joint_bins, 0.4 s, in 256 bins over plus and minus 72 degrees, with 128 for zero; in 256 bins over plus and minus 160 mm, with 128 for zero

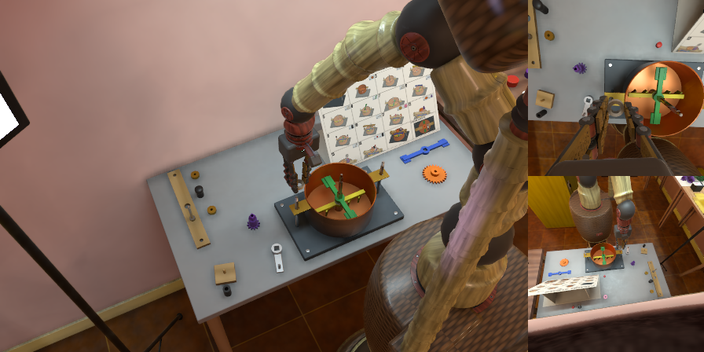R joints -10 2 37 107 1 34 17, 473 86 1021, 0 1 -100, -14 -99 -1, 27. Torso joints 313. Camera -149 565 2067, 52 -31 -79, -59 -81 -7

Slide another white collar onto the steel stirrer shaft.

148 119 128 137 127 128 115 41 128
